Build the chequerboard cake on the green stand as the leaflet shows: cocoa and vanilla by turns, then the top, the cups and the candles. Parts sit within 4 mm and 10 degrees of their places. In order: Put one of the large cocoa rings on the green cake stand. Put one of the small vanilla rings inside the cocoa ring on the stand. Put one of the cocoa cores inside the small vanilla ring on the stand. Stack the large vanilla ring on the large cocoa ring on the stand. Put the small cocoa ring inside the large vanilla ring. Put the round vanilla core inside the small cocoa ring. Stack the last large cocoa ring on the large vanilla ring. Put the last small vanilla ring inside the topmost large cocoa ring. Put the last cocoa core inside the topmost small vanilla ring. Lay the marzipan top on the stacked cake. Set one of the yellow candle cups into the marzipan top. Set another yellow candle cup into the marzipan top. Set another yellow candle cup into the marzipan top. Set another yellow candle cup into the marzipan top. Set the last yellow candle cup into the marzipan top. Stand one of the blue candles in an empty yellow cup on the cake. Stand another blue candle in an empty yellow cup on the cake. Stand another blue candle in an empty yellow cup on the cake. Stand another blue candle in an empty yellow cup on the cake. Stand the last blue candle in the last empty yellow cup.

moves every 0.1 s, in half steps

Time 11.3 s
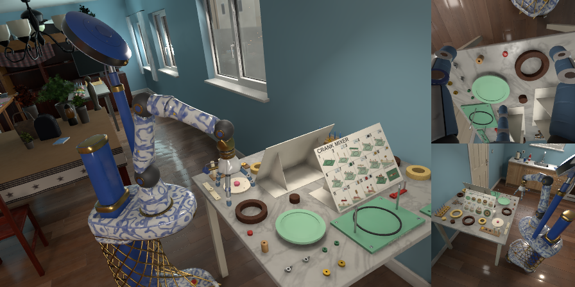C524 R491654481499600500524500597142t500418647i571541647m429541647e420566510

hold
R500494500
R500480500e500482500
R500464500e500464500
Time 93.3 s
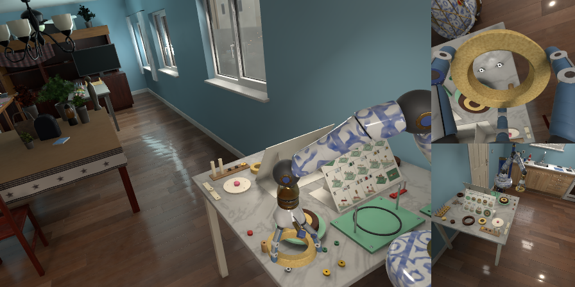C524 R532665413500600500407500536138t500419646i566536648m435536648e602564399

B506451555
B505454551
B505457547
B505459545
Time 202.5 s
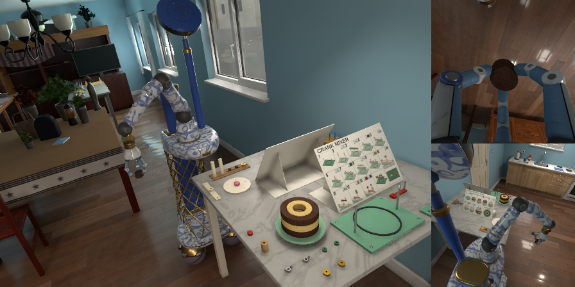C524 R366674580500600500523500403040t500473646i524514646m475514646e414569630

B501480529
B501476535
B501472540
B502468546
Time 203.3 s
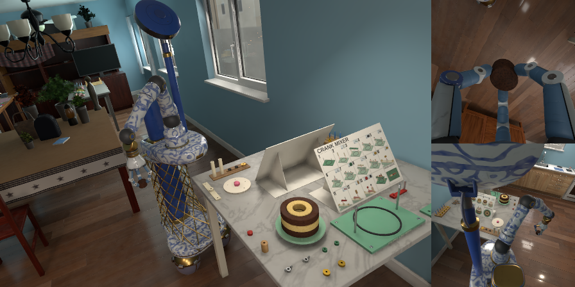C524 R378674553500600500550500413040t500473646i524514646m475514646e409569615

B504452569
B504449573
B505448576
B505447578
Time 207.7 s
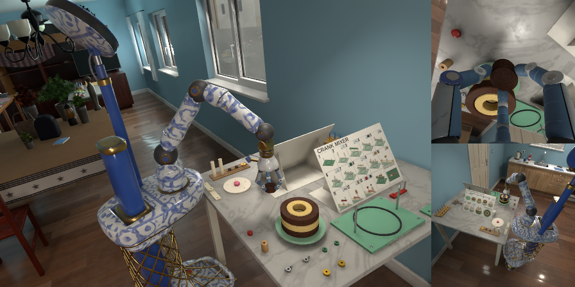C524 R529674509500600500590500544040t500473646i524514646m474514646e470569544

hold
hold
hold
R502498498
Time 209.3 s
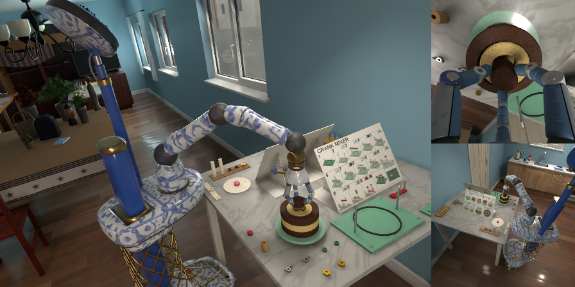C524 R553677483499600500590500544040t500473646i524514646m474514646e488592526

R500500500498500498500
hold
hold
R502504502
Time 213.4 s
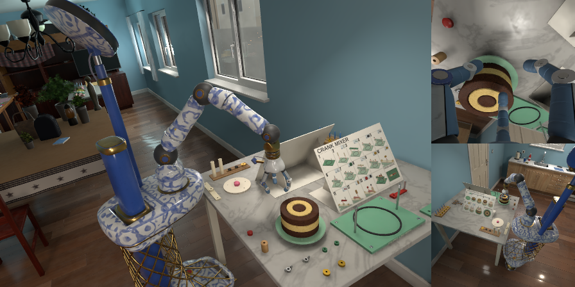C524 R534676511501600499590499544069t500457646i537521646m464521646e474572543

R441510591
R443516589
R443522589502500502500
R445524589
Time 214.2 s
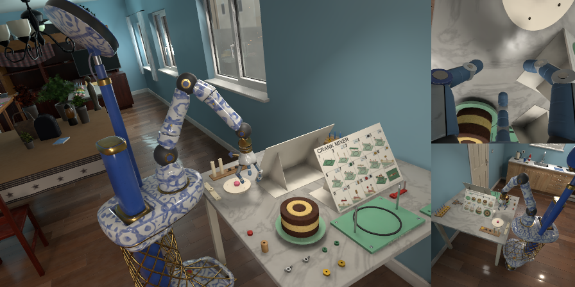C524 R509686550501600500590499544069t500457646i537522646m464521646e457562559

R451526595
R453524595502500502500
R453526595
R457530588
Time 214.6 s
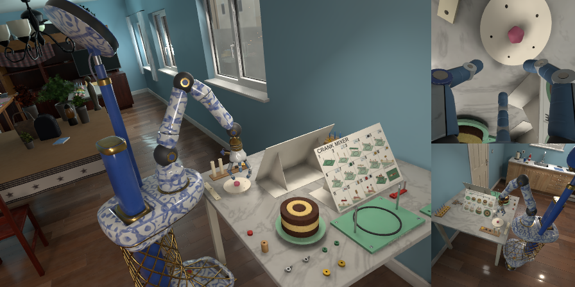C524 R498692570500600500590500544069t500457646i537522646m464521646e452562567

R462534578
R473534554
R484530531
R493518514
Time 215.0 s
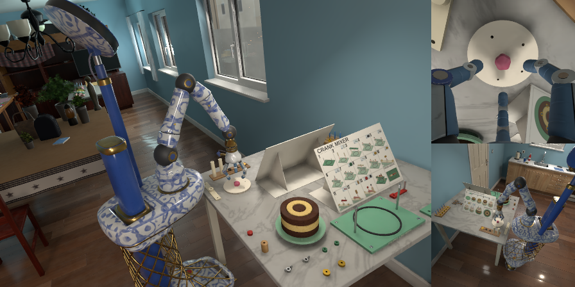C524 R493699580500600500590500544069t500457646i537522646m464521646e453565574

hold
hold
hold
R500518498t500505500i496497500m505498500
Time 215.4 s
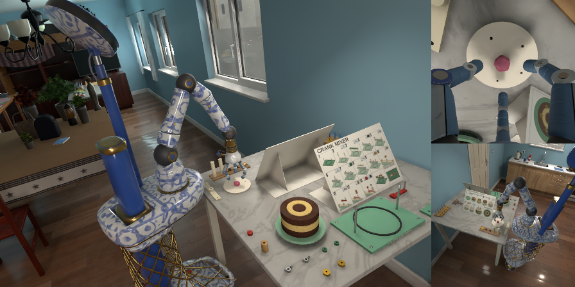C524 R493699580500600500590500545069t500458646i537521646m464521646e453565574

R498536496t500511500i491495500m509495500
R498546496t500512500i490494500m510494500
R498548498t500512500i490494500m510494500
R500536500t500511500i490494500m510494500
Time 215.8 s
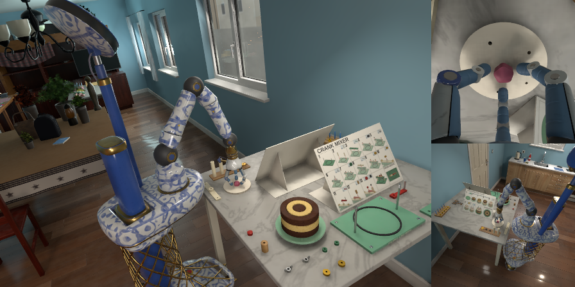C524 R492709580500600500590500544043t500472646i526515646m475515646e461571576

R500518500t500511500i490494500m510494500
Rt500511500i490494500m510494500
Rt500504500i492495500m504498500
Rt500501499i498499499m502499499
Rt500504497i494497496m506497496
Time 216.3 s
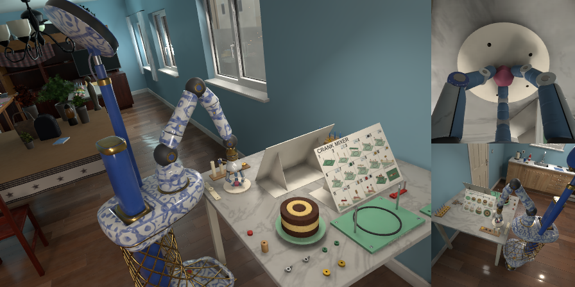C524 R492710580500600500590500545028t500478647i520511647m481511647e463572576

R500498498t500508496i491495494m510494494
R504484492t500506497i493496496m508496496
R507468482t500506498i492496497
R514460457t500507498i492495497m508496497
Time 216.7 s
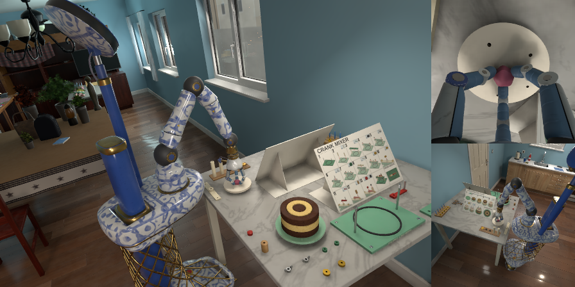C524 R493706577500600500589500545027t500479646i519511646m482511646e461570574

R522456433t500507497i491495496m508495496
R531458414t500508497i490494495m509494496e494480458
R533460404m510494495
R535462402498498500500
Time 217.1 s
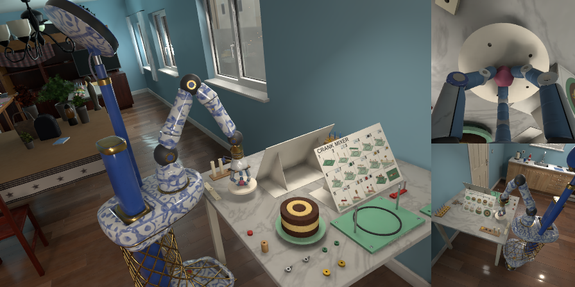C524 R500697558500600501589500545026t500480646i519511646m482510646e459565564

R537462404
R539460404
R539458408
R543452410
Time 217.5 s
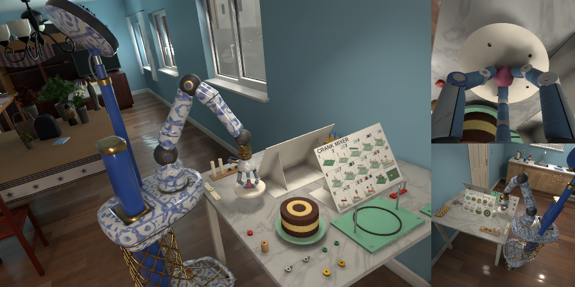C524 R509689538500600501589500545026t500480646i519511646m482510646e460563554

R546448415498498500500
R552444423
R560444429
R571452434
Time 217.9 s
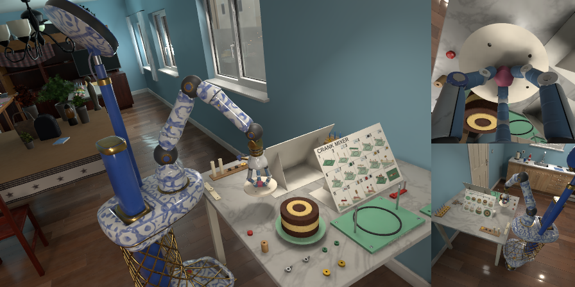C524 R522677521499600500589501546026t500480646i519511646m482510646e463564548

R581462440500498500500
R591472445
R594480451
R596488455
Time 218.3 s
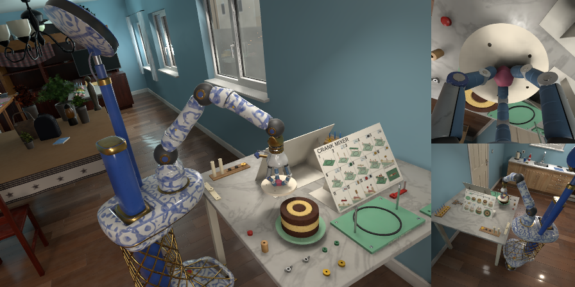C524 R542671510498600500588501547026t500480646i519511646m482510646e475573543

R598492459500498496500
R594500463
R584506465
R563516475
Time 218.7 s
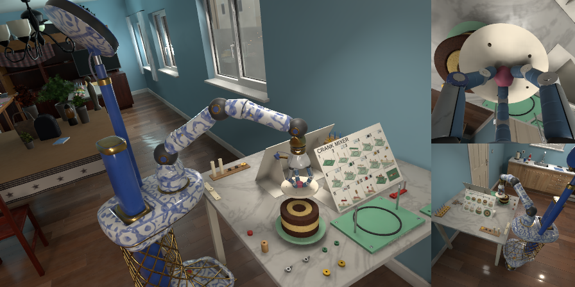C524 R561672502499600500588501548026t500480646i519511646m482510646e488589535

R539522486
R518514495
hold
hold
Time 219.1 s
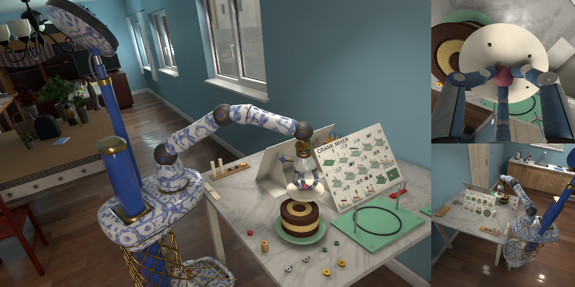C524 R564675501500600500588500547026t500480646i519511646m482510646e492595532

R480498469
R459498438e485480483
R448498425
R452500430498498500500
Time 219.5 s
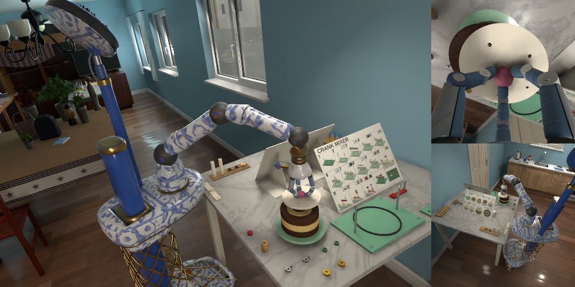C524 R556675488500600500588500548026t500480646i519511646m482510646e489592529

R467506452
R483510475
R493512490
R498514498
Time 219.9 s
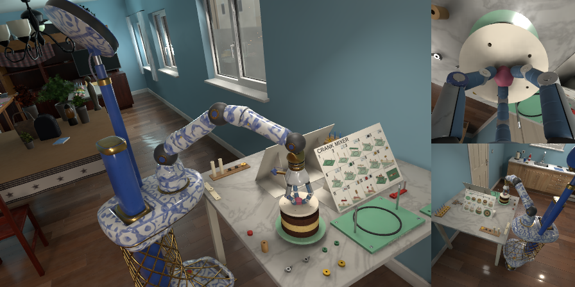C524 R553678483500600500588500548026t500480646i519511646m482510646e488591526

R500512500
R500510500
R500506500
R500504502
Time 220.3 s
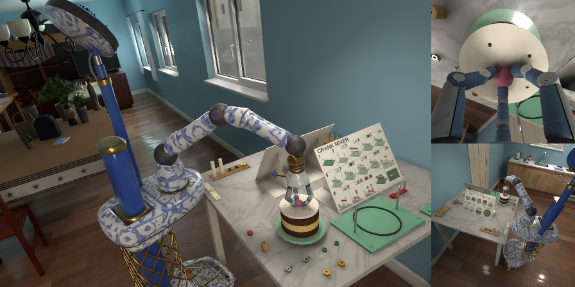C524 R553680483500600500588500548026t500480646i519511646m482510646e488592525

R500502502
hold
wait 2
Rt500504498i495497498m505497498
Rt500501500i499500500m501500500
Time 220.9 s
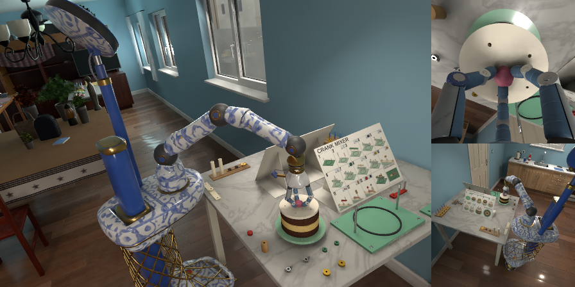C524 R553680483500600500588500548026t500480646i519511646m482510646e489592525

Rt500499500i501500500m499500500
R498496500t500498500i501501500m499501500
Rt500498499i502501499m498501499
R500494500t500497500i502501500m498501500
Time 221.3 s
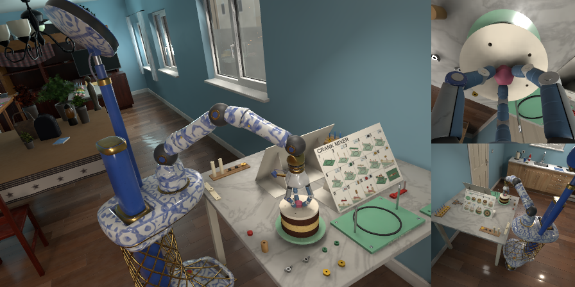C524 R553680483500600500588500548030t500478646i521512646m480511646e488592526

R500482500t500491500i507504500m492504500
R498464502t500490500i507504500m492504500
R491448511i506503500m494504500
R481444523
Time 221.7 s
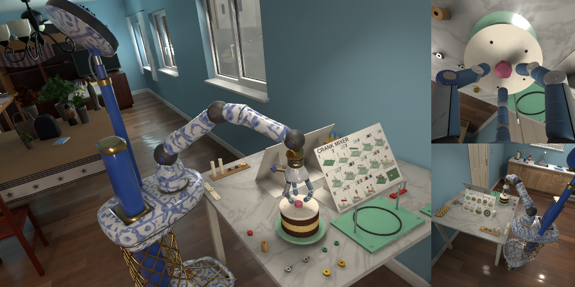C524 R552673484500600500588500548047t500468646i527516646m473515646e486588527

R465458548502502500500
R450476573
R440488583500502502500
R438494585
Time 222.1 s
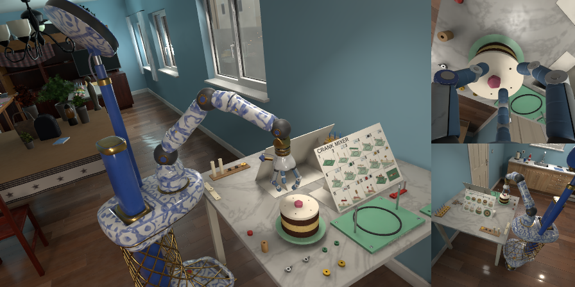C524 R542667498501600500588499547049t500467646i528516646m472516646e476575536

R439496587500502502500
R437494590
R437494588502502502500
R438496585502502502500e440464537
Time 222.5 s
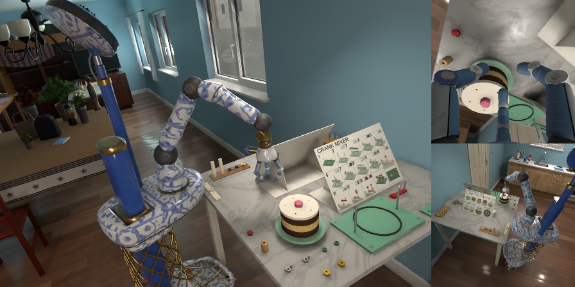C524 R528666516501600500589499546050t500467646i528516646m472516646e462564545

R442496581500502502500
R446496575500502502500
R457496558
R472498540
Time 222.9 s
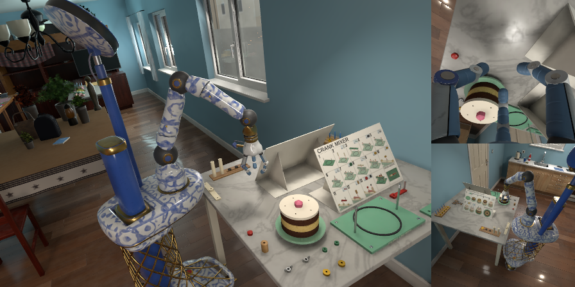C524 R516665532501600500589499545050t500467646i528516646m472516646e450558550

R487500521
hold
hold
hold
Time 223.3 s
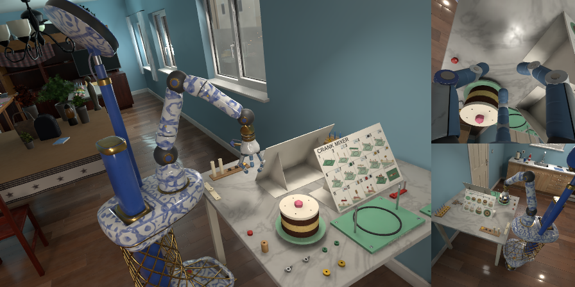C524 R514665534501600500589499545050t500467646i528516646m472516646e448557550

B500500499
B499503496
B498506490
R498498502500502500500 B498510485
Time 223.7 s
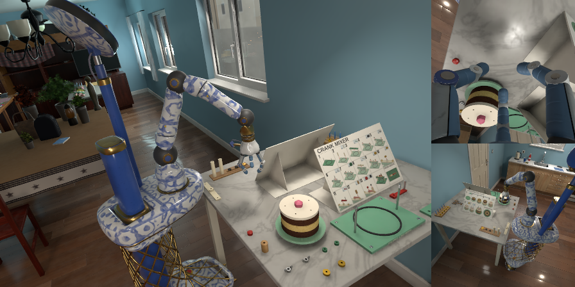C524 R513665533500600500590500544050t500467646i528516646m472516646e448557550

B497513480
B496516474
B495519469
B494523464
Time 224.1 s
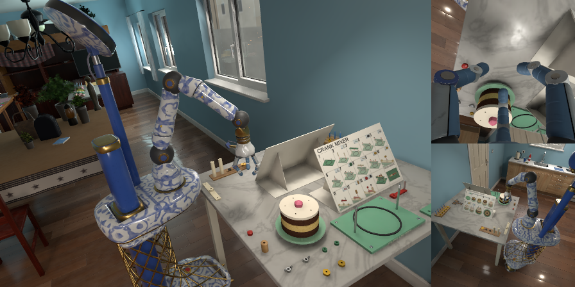C524 R507665530500600500593500536050t500467646i528516646m472516646e443557551

B494526460
B493529455
B493531451
B492534446
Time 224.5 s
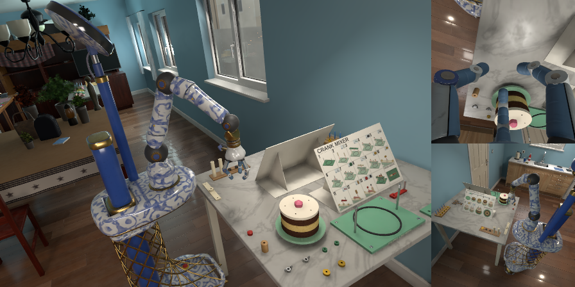C524 R496665524500600500597500523050t500467646i528516646m472516646e435557554

B492537443
B492539439
B491541436
B490544432
